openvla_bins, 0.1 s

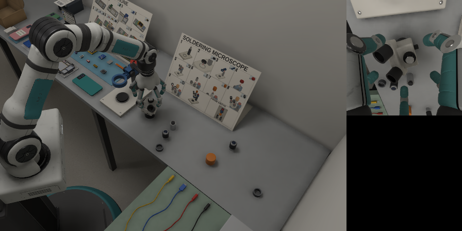R -109 -86 1390, -2 62 79, 98 16 -10, 108, tips 0 -62 147, 59 -19 147, 36 50 146, -36 50 147, -58 -19 146. Base. Camera 1930, 2 -62 -79

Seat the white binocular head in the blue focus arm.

128 134 137 128 128 128 174 128 128 128 128 128 128 128 128 128 128 128 128 128 128 128 128 128 128
